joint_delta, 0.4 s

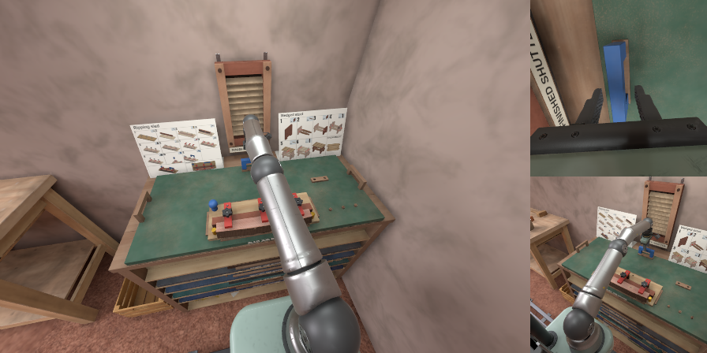R joints -11 69 -24 33 23 72 88, 800 57 119, 16 0 -99, -99 0 -16, 46. Torso joints 572. Base. Camera 14 135 718, 71 -14 -69, -19 -98 0

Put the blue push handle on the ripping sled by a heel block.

R504521504489502494504500
